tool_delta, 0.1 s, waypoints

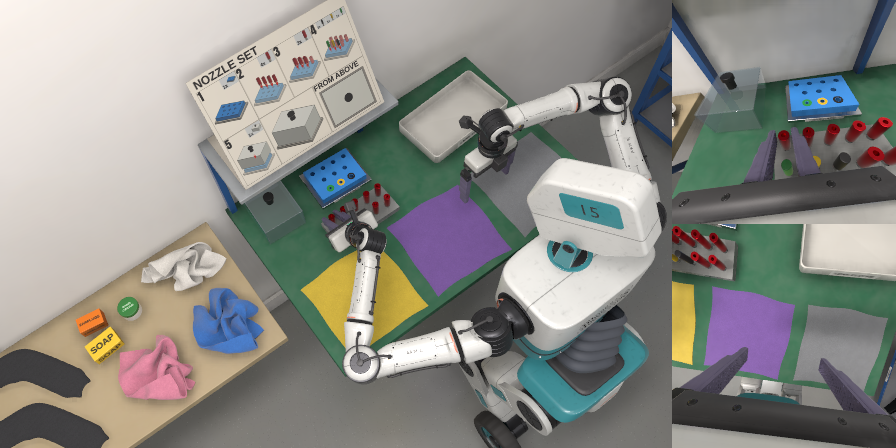R 244 1589 934, 0 100 0, 81 0 58, 128. L -172 1704 911, -45 65 62, 81 0 58, 27. Base. Camera 1763, -8 88 46, 100 9 0

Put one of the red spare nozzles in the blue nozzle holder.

R500500500 L499500500500500500493 B500500500
